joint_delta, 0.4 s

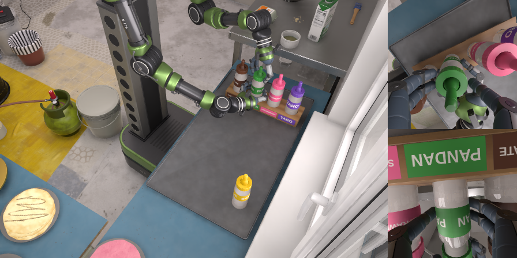R joints -14 6 66 97 -40 155, 517 94 98, -7 97 -21, -100 -7 0, 48, tips 0 -33 144, 12 33 146, -12 32 147. L joints -14 3 113 8 -76 168, 516 99 175, 0 0 -100, 90 -44 0, 54, tips 0 36 145, 12 -35 146, -12 -35 146. Torso joints 694. Base. Camera 892 -894 1137, -36 49 -79, 81 59 -1

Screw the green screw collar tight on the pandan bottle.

R500500501500500500485t500522495i500481496m500481495 L503501499514497481491t500495500i500504501m500504501 B500500500
